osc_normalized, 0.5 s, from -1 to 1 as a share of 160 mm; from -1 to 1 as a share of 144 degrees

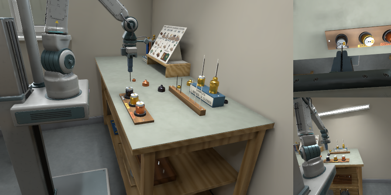R 392 47 173, 0 1 -100, 6 -100 -1, 2. Base. Camera 215 -931 432, 25 89 -39, 97 -26 2

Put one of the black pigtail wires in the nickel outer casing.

[-0.017, 0.005, -0.033, 0.000, 0.000, 0.000, 1.00, 0.000, 0.000, 0.000]
